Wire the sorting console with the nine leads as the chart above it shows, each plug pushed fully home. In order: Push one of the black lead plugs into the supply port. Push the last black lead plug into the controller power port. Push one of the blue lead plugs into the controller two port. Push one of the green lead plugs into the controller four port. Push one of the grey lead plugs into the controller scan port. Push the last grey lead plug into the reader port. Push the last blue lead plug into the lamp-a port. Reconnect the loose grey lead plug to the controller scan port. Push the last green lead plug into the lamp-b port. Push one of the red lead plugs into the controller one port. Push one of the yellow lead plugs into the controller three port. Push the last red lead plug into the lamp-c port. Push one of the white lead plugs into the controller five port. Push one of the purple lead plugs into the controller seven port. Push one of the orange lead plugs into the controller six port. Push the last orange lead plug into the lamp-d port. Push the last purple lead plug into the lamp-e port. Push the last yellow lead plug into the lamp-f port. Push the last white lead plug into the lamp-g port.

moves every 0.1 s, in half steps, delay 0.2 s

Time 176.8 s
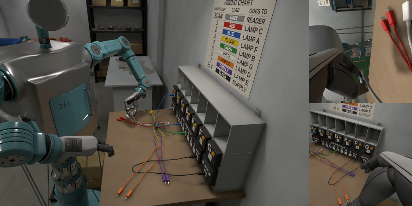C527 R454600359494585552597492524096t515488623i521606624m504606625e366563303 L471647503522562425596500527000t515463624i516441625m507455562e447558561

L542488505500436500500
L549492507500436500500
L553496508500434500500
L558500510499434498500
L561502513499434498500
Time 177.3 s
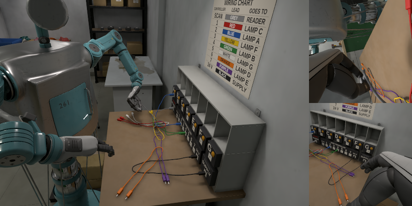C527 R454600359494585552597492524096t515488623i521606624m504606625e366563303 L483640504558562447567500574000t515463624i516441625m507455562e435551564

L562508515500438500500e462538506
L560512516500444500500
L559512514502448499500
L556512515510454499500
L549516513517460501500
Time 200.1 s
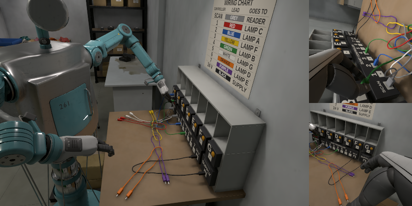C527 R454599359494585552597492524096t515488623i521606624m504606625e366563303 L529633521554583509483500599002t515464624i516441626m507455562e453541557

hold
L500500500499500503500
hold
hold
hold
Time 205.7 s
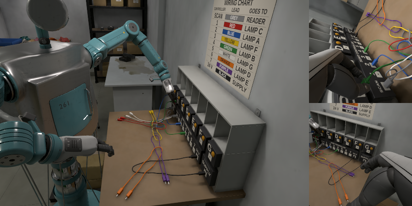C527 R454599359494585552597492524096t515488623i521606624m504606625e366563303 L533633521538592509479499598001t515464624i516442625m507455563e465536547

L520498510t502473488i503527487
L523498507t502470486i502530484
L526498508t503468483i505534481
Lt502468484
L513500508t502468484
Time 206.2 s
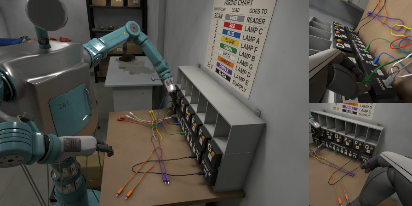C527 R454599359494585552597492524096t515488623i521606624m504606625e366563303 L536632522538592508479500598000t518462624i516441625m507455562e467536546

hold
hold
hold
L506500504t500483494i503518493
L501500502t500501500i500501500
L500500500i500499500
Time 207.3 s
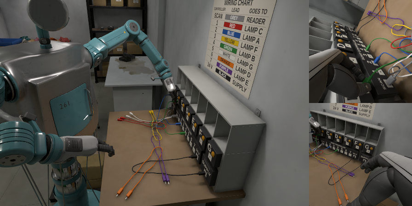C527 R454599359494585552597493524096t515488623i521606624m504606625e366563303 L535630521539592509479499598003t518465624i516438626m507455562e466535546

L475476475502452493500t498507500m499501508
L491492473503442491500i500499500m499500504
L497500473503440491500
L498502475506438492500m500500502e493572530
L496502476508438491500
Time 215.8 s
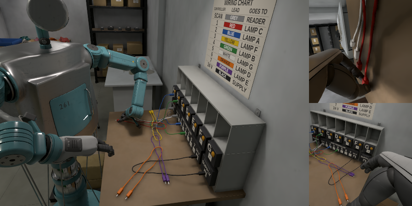C527 R454599359494585552597492524096t515488623i521606624m504606625e366563303 L449670518426565514482500402002t515466625i516440626m506457574e480583532

Lt501492497i501508497m500500497
Lt501491497i502510497m500500497
Lt501496498i501506498m500500497
Li501505499m500500497
Lt501494498i501506498m500500497
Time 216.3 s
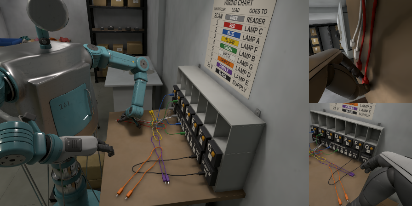C527 R454599359494585552597492524096t515488623i521606624m504606625e366564303 L449670518426565514482500402001t515465624i516442625m506457571e480583532

Lt500495499i500505499m500500497
Lt501494499i501506498m500500497
Lt501495499i501505498
Lm500499498
L500496500t501494498m500499499
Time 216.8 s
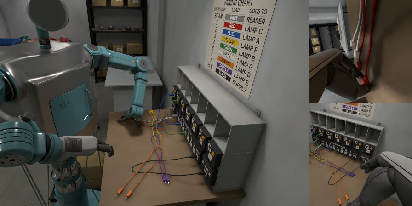C527 R454599359494585552597492524096t515488623i521606624m504606625e366563303 L449670518426565514482500402002t515466624i516442625m507456566e480583532

L500476500i501506498
L503454497500502500500t500493498m500500499
L522436484500516500500i501507498
L545426470500534500500e525468479
L567428454500550500500t501491497i501509497
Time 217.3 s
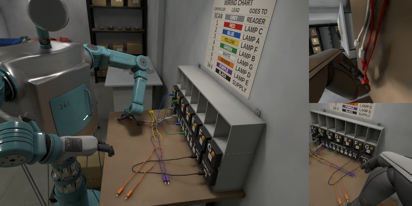C527 R454599359494585552597492524096t515488623i521606624m504606625e366564303 L449665518426566514481500402002t516465624i516441625m507455564e479580534

L581438446500558500500t501489497i501511497
L588452441503564501500t502488496i502512496m500499499
L588464441503564501500t502486496i503514495e543478420
L587472439500564500500t502485495i503516494e537470422
L586478442500564500500t502487496i502513495e529468429
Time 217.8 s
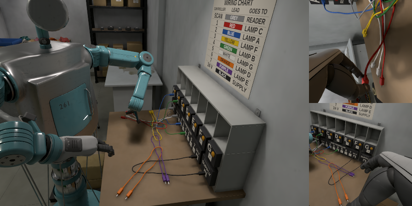C527 R454599359494585552597492524096t515488623i521606624m504606625e366563303 L467648507439566544441500419001t515465624i516442625m507455563e488574523

L585484444500564500500t501489497i501511496e522470438
L584490447499564498500t501488496i501513495e516470446
L580496450499564498500t502486495i502514494
L575500454500564500500t502485494i502515494
L568504458500564500500
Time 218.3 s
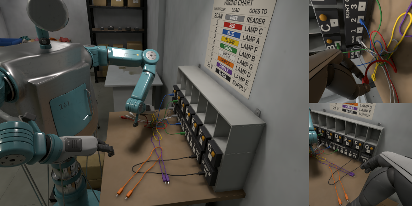C527 R454599359494585552597492524096t515488623i521606624m504606625e366564303 L491643494473565571406500465002t515465624i516442625m507455563e495566506

L561508463498564501500
L554512467498564501500e497492518
L547512472498564501500e492508545
L535514478497564499500e486516566
L522514482497564499500e478520581
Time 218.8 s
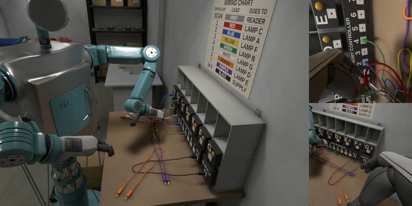C527 R454599359494585552597492524096t515488623i521606624m504606625e366563303 L511644483516565574402500522001t515464623i516442625m507455563e496561502

L505514490498564501500e468522593
L491512497498564501500e456520607
L472510503498564501500e441520614
L454506509498564501500e423516623
L427502520498564501500e396512631
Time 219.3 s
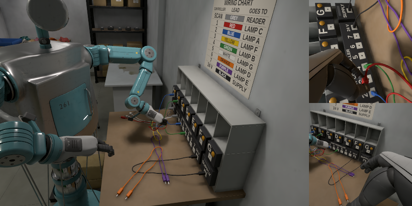C527 R454599359494585552597492524096t515488623i521606624m504606625e366563303 L517647478554565553431499572001t515464623i516442625m507455563e490566522

L413498529498562501500e374504628
L455500530497550499500e388490601
L518504528498534501500e424488557
L576512525499516503500e469494521
L611514522e501506497
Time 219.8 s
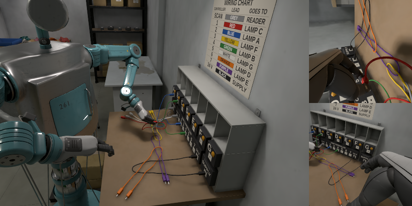C527 R454599360494585552597492524096t515488623i521606624m504606625e366564303 L503647481574565517478500598001t515464623i516442625m507455563e465568552

L623516520t502487496i502513495e522512484
L616514527t502485495i502515494e527510480
L576510557
L532506590
L501506603
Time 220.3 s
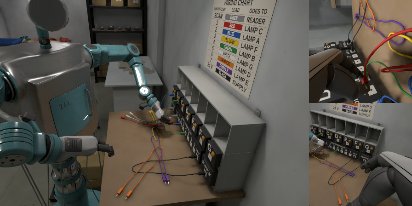C527 R454600359494585552597492524096t515488623i521606624m504606625e366564303 L529651487575566511485500599001t515465624i516442625m507455563e465569551

L493504593t502490497i502510497
L492504572t502494499i501506499
L493504549
L498504513t500494499i501507498
L500508481t500493498i501509497
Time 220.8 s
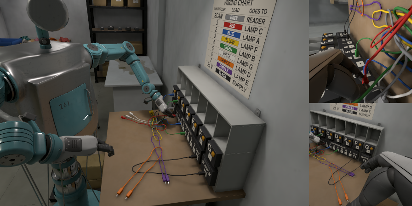C527 R454599359494585552597492524096t515488623i521606624m504606625e366563303 L532652510575566511485500599002t515465624i516442625m507455563e456566557

L501514466
L501518466
L501522478
L499520492
L499512498
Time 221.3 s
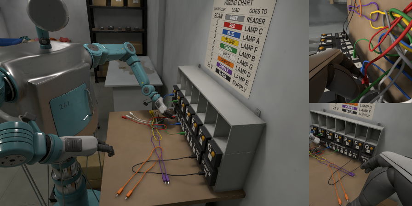C527 R454599359494585552597492524096t515488623i521606624m504606625e366564303 L532655507575566511485500599002t515465624i516442625m507455563e458568556

hold
hold
hold
hold
L504504501501502496500
L509506501500502494500
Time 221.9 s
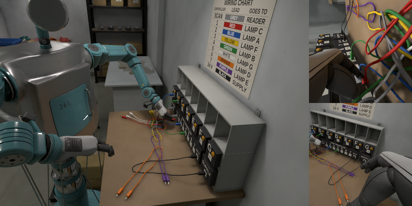C527 R454599359494585552597492524096t515488623i521606624m504606625e366564303 L532658506575566511485500599002t515465624i516442625m507455563e460569555

L511506503501500496500
L514500504
L511500503
L511500501
hold
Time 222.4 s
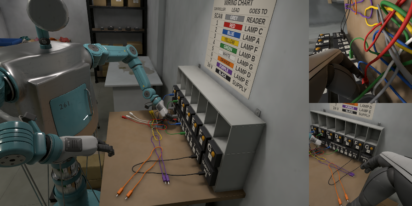C527 R454599359494585552597492524096t515488623i521606624m504606625e366564303 L535659506577563511485500599002t515465624i516442625m507455563e461571554

hold
Lt501490497i502510497
Lt501488496i502511496
Lt501487496i502513496
L504498501t502479492i503521491m500501501
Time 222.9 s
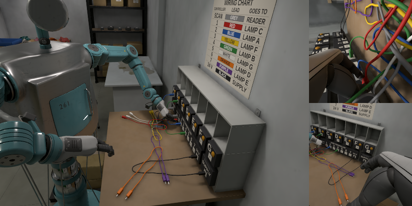C527 R454599359494585552597492524096t515488623i521606624m504606625e366564303 L535659506577563511485500599002t515465624i516442625m507455563e461571553

L506498500501500502500t504468485i506531483
L509498501499500504500t504466483i504533481
L513498500
L520498502m500499499
L522498503t507466483i506533481
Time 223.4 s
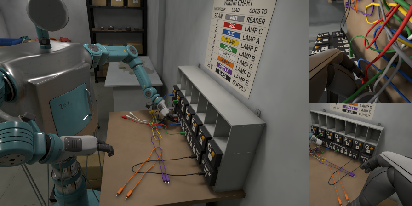C527 R454599359494585552597492524096t515488623i521606624m504606625e366564303 L536658507575565511485500599000t513464624i518443625m507456563e461571553

L525496506
L527496506
L529498505
hold
hold
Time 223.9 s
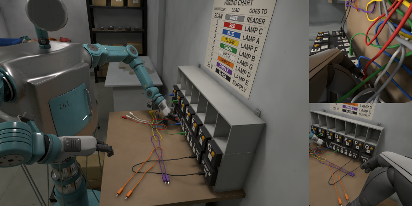C527 R454599359494585552597492524096t515488623i521606624m504606625e366564303 L538658507575566511486500599000t514464624i517443625m507455563e462571553

hold
hold
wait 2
Le494506502
hold
Le492512503
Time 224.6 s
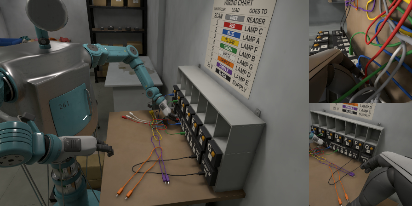C527 R454599359494585552597492524096t515488623i521606624m504606625e366564303 L539658507575566511486500599000t515464624i516443625m507455562e463571552

hold
Le491512503
hold
Le490516501
hold
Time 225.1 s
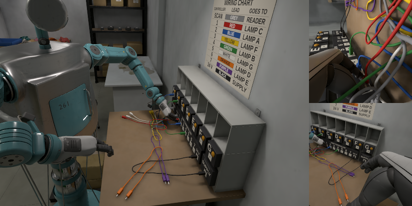C527 R454599359494585552597492524096t515488623i521606624m504606625e366564303 L539658507575566511486500599000t515464624i516443625m507455562e460573553

L516498505t504467484i506533482e492516501
L507500502t503477490i504522489m500501503e491510503
L500502500t500496498i500503497m500503506
Lt500509501i499491500m499501507
L496498499t500510501i499489501
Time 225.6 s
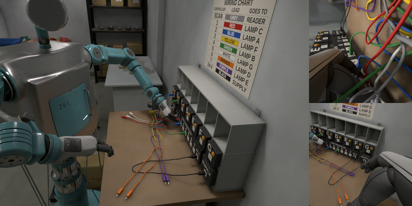C527 R454599359494585552597492524096t515488623i521606624m504606625e366563303 L538658507575565511485500599000t515464624i516443625m507455564e458576554

L478488497t501511501i499489501m500500503
L454478494500500506500t500505500i499495500m500500502
L434474490497500524500t500501500i500499500m500500502
L423476490494500538500i500502500m500500502
L440480490495500535500t500499500m500500502
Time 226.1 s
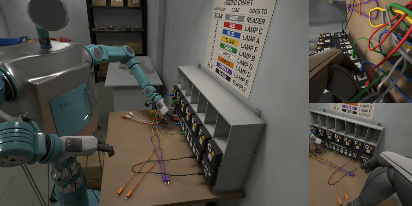C527 R454599359494585552597492524096t515488623i521606624m504606625e366563303 L532655506573567511485500599016t515475624i515431625m506457571e456572556

L465486495496500525500m500500502
L477488495497500518500m500500502
Re500500500 L477486495499500517500e506470498
Re498502501 L477486495499500517500e513464494
L479488494499500517500e514464491
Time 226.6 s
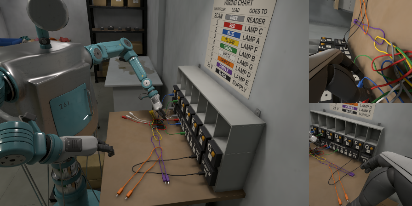C527 R454599359494585552597492524096t515488623i521606624m504606625e366563303 L519652504555583507485501599014t515474624i515433625m506457574e453562559

L479482492497500518500e510464492
L485444494497500511500e503434491
L492404501499498504500
L503394520500482500500
L514410542501462496500
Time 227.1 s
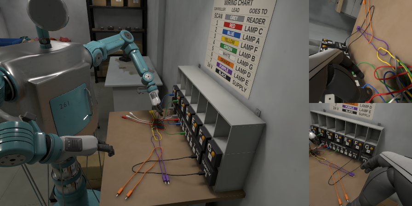C527 R454599360494585552597492524096t515488623i521606624m504606625e366563303 L514643503544590506485500599014t515474624i515433625m506457574e455550557

L521440558502448493500
L522462566503440491500
L522474566505438490500
L520480565508438491500
L515488565508438491500
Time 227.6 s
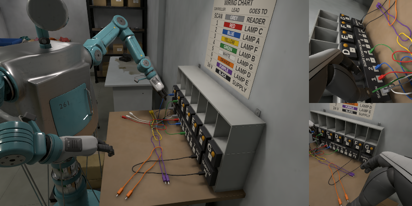C527 R454599359494585552597492524096t515488623i521606624m504606625e366563303 L518624516542587525447501585014t515474624i515433625m506457574e447530555

L510492562508436493500
L502498558508436493500
L493504555511438494500
L481514551511438496500
L467520547512436498500
